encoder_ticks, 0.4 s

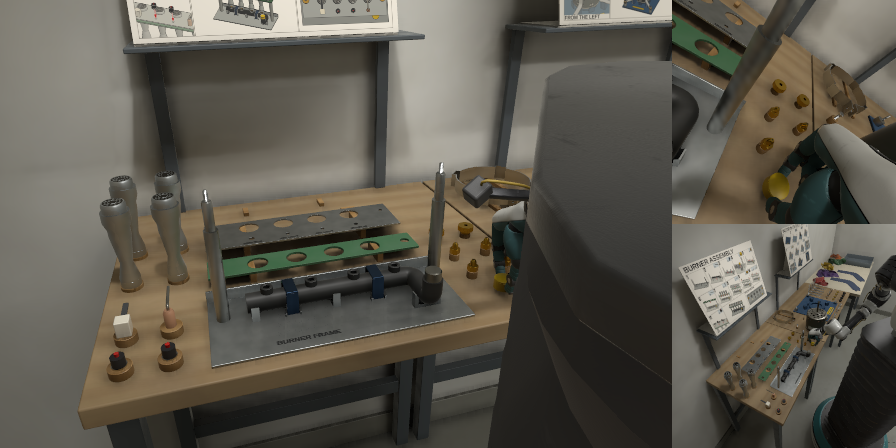R joints -46 26 110 -22 -60 97, 152 -429 22, 0 0 -100, 42 -91 0, 12, tips 15 27 124, 15 65 125, 7 44 65, -9 41 58, -21 41 52. Torso joints 462. Base. Camera 147 198 393, 35 -83 -44, -93 -38 -2
1522,2348,3298,1793,1370,3148,12,15,27,124,15,65,125,7,44,65,-9,41,58,-21,41,52,462,0,0,2048

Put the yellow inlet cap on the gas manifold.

1542,2296,3432,1791,1282,2999,0,16,39,121,17,53,122,7,45,63,-10,43,56,-22,42,51,462,0,0,2048
